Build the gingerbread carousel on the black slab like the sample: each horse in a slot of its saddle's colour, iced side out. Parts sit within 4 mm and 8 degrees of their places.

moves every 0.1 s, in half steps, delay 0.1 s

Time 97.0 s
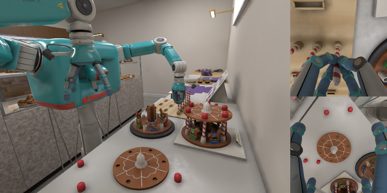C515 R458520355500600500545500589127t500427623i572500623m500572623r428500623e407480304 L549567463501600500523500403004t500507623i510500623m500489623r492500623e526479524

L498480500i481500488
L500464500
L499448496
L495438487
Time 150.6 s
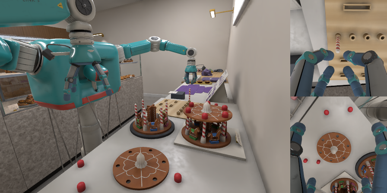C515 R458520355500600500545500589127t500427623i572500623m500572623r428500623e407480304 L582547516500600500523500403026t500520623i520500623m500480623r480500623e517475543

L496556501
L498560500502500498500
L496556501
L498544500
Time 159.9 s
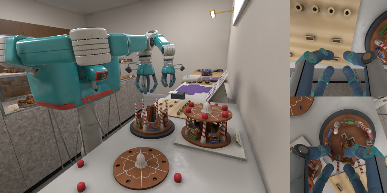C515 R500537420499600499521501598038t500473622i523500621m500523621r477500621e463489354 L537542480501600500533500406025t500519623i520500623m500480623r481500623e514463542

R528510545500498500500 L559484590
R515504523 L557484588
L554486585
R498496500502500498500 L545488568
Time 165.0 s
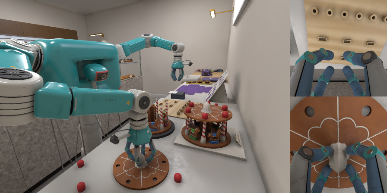C515 R492584360500600500521500598033t500478623i524500623m500524623r476500623e434512319 L556538508500600500533500406025t500519623i520500623m500480623r481500623e504466556

Rt500501500i496500500m500496500r504500500
Rt500499500i496500500m500496500r504500500
Ri496500500m500496500r504500500
Ri495500500m500498500r504500500
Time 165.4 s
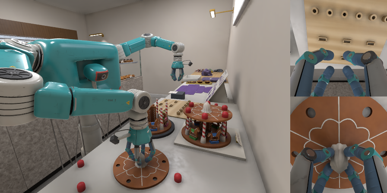C515 R492584360500600500521500598027t500481623i520500623m500520623r480500623e434512319 L556538508500600500533500406025t500519623i520500623m500480623r481500623e504466556

Ri501500500m500501500r505500500
Rt500504499i495500498m500495498r504500498
Rt500507497i490500495m500490495r509500495
Rt500510495i486500493m500486493r513500493
R498494500t500505498i490500496m500491496r508500496
R498480502
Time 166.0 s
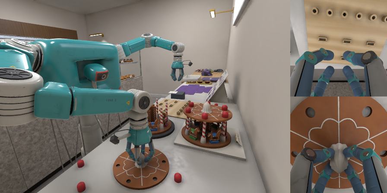C515 R492584360500600500521500598023t500482622i519500623m500518622r483500623e434512319 L556538508500600500533500406025t500519623i520500623m500480623r481500623e504466556

R501462504
R509448514t500505498i491500496
R518438527i490500496r509500496
R527426543t500507497i489500495m500490496r510500495
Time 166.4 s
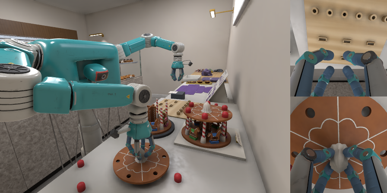C515 R493578361500600500521500598023t500482623i519500623m500518622r482500623e435509319 L556538508500600500533500406025t500519623i520500623m500480623r481500623e504466556

R536418554i488500494m500488495r511500494
R537414562t500508496i487500494r512500494
R534416565e547456539
R531420571
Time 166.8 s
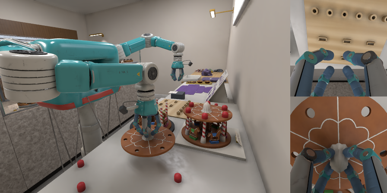C515 R500562371500600500521500598023t500482623i518500623m500518622r483500622e444502325 L556538508500600500533500406025t500519623i520500623m500480623r481500623e504466556

R530428578
R526440589
R524454595
R515468603
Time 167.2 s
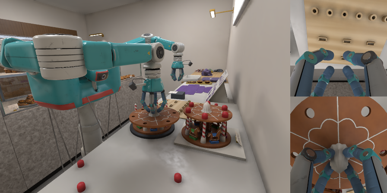C515 R506547388499600500520501598023t500483622i518500623m500518622r483500622e454495337 L556538508500600500533500406025t500519623i520500623m500480623r481500623e504466556

R508478607
R500486608
R492490608e529488580
R482494604
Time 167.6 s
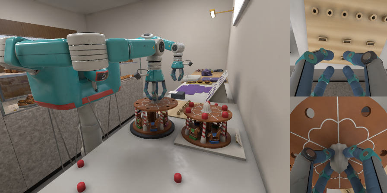C515 R508542410499600500520501598023t500483622i518500623m500518622r483500622e463492354 L556538508500600500533500406025t500519623i520500623m500480623r481500623e504466556

R477498597
R480512570
R488522539
R493518516
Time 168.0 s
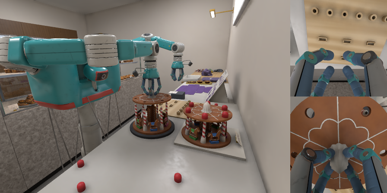C515 R504543430499600499520501598023t500483622i518500623m500518622r483500622e467492368 L556538508500600500533500406025t500519623i520500623m500480623r481500623e504466556

hold
Rr511500496
hold
R498496500500500502500
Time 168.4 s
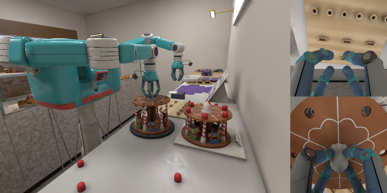C515 R504546432499600500520501598023t500483622i518500623m500518622r483500622e467493369 L556538508500600500533500406025t500519623i520500623m500480623r481500623e504466556

R500502498501500504500
R500508498501500504500
R500510498m499487494r511501494
R498508498
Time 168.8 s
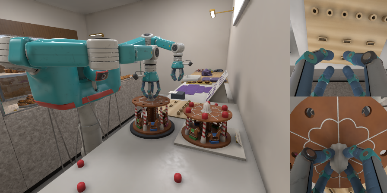C515 R504547431497600500520501598023t500483622i518500623m500518623r483500623e467494369 L556538508500600500533500406025t500519623i520500623m500480623r481500623e504466556

R498506500
R498506500
R498506500
R498506500
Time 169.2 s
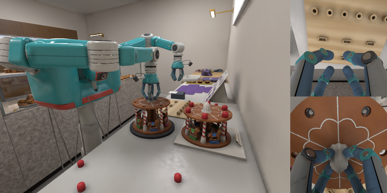C515 R504549431497600500521501598023t500483622i518500623m500518622r483500622e467495369 L556538508500600500533500406025t500519623i520500623m500480623r481500623e504466556

hold
hold
hold
R498502500
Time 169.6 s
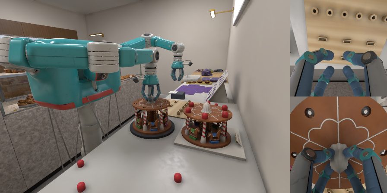C515 R504550431497600500521501598023t500483622i518500623m500518622r483500622e467496369 L556538508500600500533500406025t500519623i520500623m500480623r481500623e504466556

R498508500
R498510500
R498506500
hold
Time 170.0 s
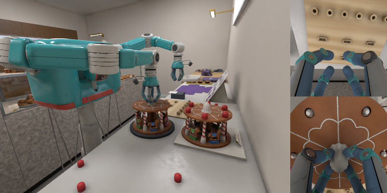C515 R504553431497600500521501598023t500483622i518500623m500518622r483500622e467497369 L556538508500600500533500406025t500519623i520500623m500480623r481500623e504466556

hold
Ri487501494m499487494r511501496
hold
R500498500t500505498i490501496m499490496r508501497
R500500500t500502500i496500499m500497499r503500499
